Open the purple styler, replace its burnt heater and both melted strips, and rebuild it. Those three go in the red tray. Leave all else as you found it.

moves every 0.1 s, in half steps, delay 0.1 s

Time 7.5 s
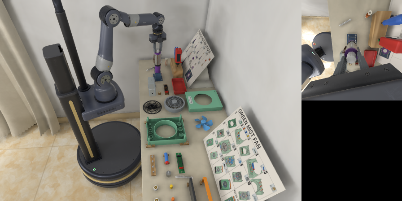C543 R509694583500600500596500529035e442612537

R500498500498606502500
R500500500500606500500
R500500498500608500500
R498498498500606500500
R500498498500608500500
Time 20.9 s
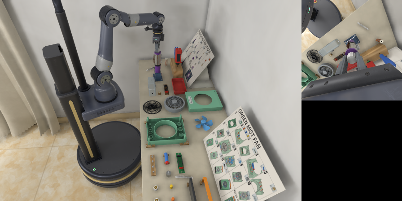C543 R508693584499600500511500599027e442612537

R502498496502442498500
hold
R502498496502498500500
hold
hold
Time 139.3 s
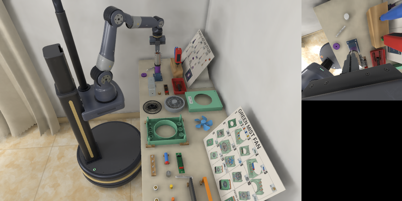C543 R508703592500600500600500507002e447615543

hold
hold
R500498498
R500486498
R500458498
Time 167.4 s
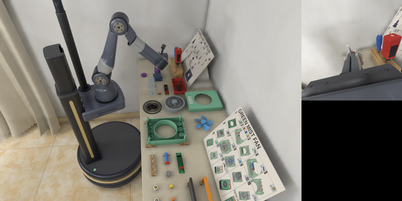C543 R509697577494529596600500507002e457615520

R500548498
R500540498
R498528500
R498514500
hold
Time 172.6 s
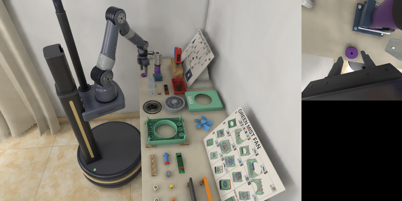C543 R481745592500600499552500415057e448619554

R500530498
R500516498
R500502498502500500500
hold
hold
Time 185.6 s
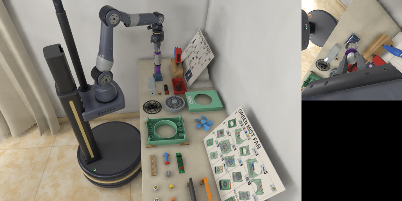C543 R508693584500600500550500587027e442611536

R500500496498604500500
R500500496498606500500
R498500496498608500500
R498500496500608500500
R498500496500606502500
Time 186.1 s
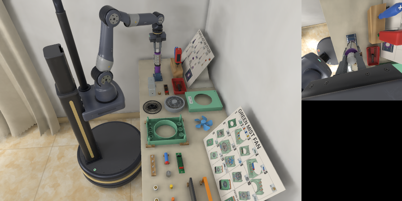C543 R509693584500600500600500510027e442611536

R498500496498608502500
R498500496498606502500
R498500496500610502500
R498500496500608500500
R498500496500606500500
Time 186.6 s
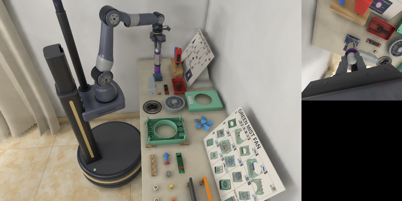C543 R509693584500600500561500421027e442611536

R496500496500608502500
R496500496500608502500
R496500498500608502500
R496500498498610500500
R496500498498606500500
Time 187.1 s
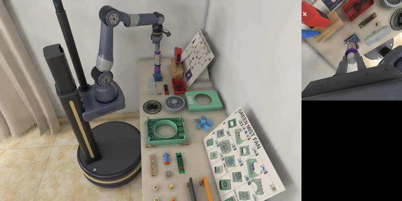C543 R509693584500600501465501406027e442611536

R496500498500606502500
R498500498500608502500
R498500498500608502500
R498500498500608502500
R498500498500608502500
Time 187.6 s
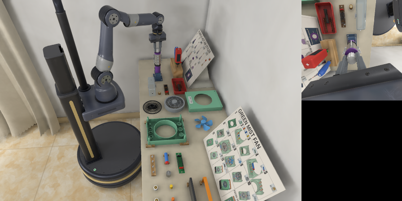C543 R509694583501600500402501479027e442611536

R498500498500606502500
R498500498500598502500
R498500498500562502500
hold
R498500498500502500500
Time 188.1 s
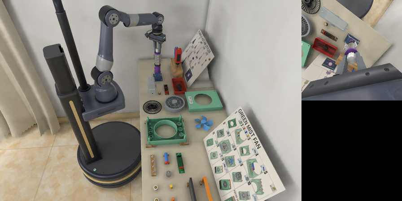C543 R509694583501600500422501562027e442611536

hold
hold
R500500498500500500510
R500500498500500500509
hold
hold
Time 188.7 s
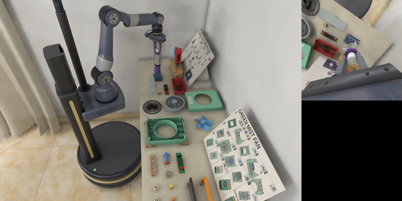C543 R509694583501600500422501563036e442611536

R498498498500494500500
R498498498500454500500
R500500500500412500500
R500500500500396500500
R500498498502392500500
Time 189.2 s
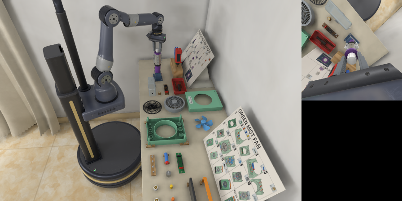C543 R508694583501600500406501533036e442611536

R500498498502392500500
R500500498500390500500
R498500498500392500500
R498498498502392500500
R500498498502392500500
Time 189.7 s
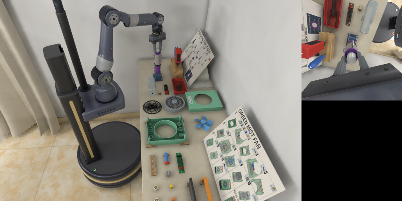C543 R508694583501600500423500436036e442611536

R500500498500390500500
R500500498500392500500
R500498500500390500500
R500498498500390500500
R498500498502392500500
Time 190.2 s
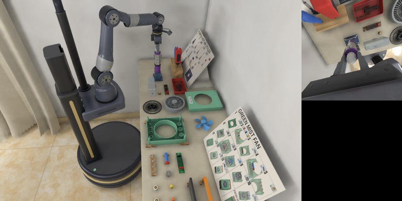C543 R509694584500600500516500401036e442611536

R498500498502392500500
R500498498500392500500
R500498498500392500500
R500500498502390500500
R500500498502392498500
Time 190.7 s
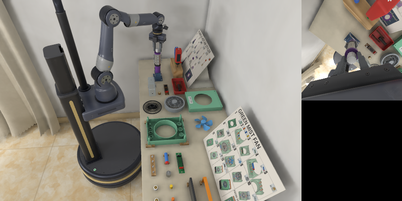C543 R508694583499600500593500464036e442611536

R500498498500392498500
R498498498500392500500
R498500500500390500500
R500500500502392500500
R500498498502392500500
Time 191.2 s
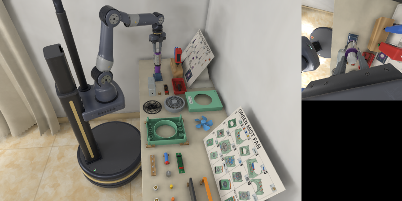C543 R508694583500600499578500562036e442611536

R500498498500390500500
R500500498500400500500
R500500498502438500500
R500498498502478500500
hold
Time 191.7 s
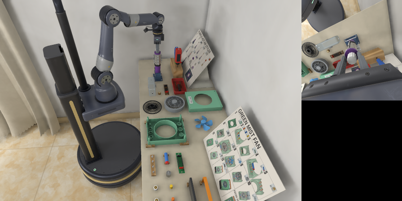C543 R509694583500600500502500600036e442611536

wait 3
R498500498
hold
R498500500
hold
hold
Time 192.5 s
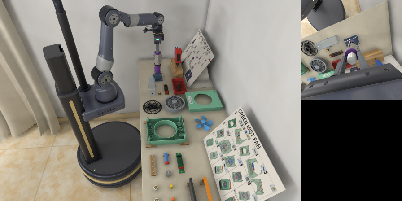C543 R508694584500600500500500600036e442611536

hold
R500498498500500500486
hold
hold
hold
R498500498500526500500
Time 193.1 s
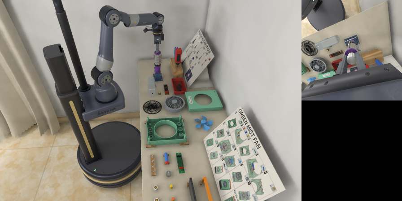C543 R508694584500600500500500600027e442611536

R498500498500570500500
R498500498498598500500
R498500498498608500500
R498500496498606500500
R498500496498606502500
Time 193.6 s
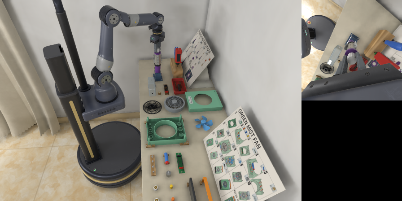C543 R508694584500600500569500573026e442611536

R498500496498610502500
R498500496498610502500
R498500496498610502500
R496500496498608502500
R496500496498606502500
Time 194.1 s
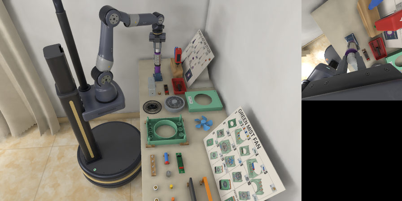C543 R509694584501600500597499477026e442611536

R496500496500608502500
R496500496500610502500
R496500496500606502500
R496500498500606502500
R496500498500608502500
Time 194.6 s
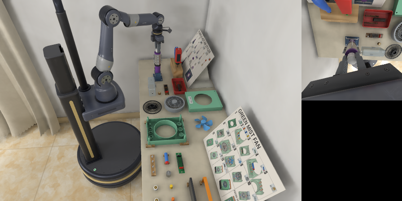C543 R509694584501600500531500405026e442611536

R496500498500608502500
R496500498500610502500
R496500498500608502500
R496500498500610502500
R496500498500608502500
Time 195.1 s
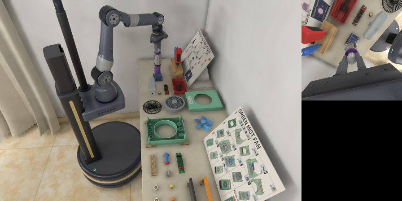C543 R509694583501600500434501425026e442611536

R496500500500610502500
R496500500500606500500
R496500500500608500500
R496500500500608502500
R498500500500610502500
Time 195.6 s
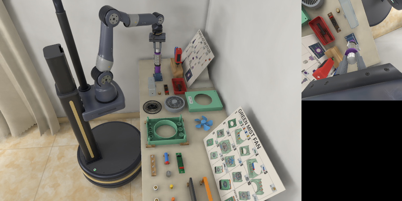C543 R509694583501600500402501519026e442611536

R498500500500582500500
R498500500500538500500
hold
hold
R498500500500500500510
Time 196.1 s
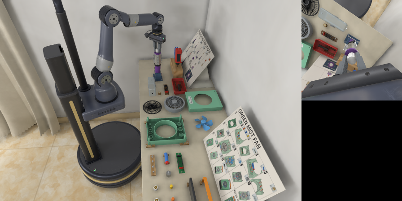C543 R509694583501600500422501563026e442611536

R498500500500500500509
hold
hold
R500500498500492500500
R500500498500454500500
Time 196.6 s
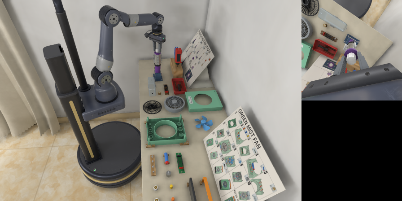C543 R508694584501600500422501562035e442611536

R500498498500412500500
R500498498502396500500
R500498498502392500500
R498500498500392500500
R498500498500392500500
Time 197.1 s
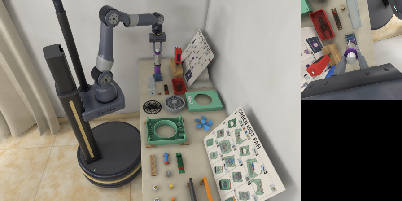C543 R508694584501600500402501482035e442611536

R500498498502392500500
R500498498502394500500
R500498498500394500500
R500500498500390500500
R500500498500390500500
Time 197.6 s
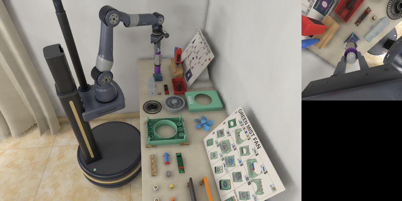C543 R508694584500600500465500406035e442611536

R498500498502392500500
R498498500502392500500
R500498498500390500500
R500500498500392500500
R500500498502392500500
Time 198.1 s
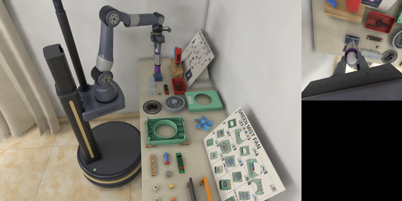C543 R508694584499600500563500423035e442611536

R498500498502392500500
R498498498500392498500
R500498498500392498500
R500498498502392500500
R500500498502392500500
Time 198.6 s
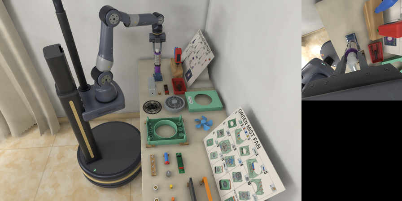C543 R508694583500600500599500516035e442611537

R500500498500394500500
R500500498500390500500
R500498500502390500500
R498498500502392500500
R498498498500400498500
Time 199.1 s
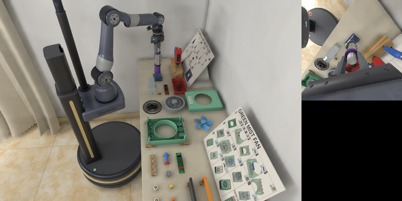C543 R508694584500600500537500593035e442611537

R500500498500440498500
R500500498500480500500
hold
hold
R498498498502500500486
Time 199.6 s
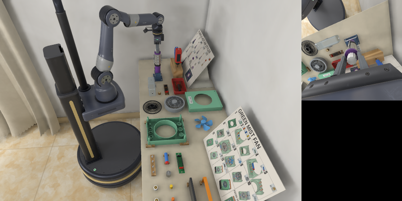C543 R508694583500600499500501600035e442611537

hold
hold
hold
R500500498500508500500
R500500498498546500500
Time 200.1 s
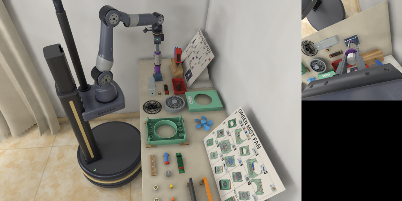C543 R508694584500600500501500600027e442611536

R500500498498588500500
R500500498498606500500
R500500496498610500500
R500500496498608500500
R500500496498608502500
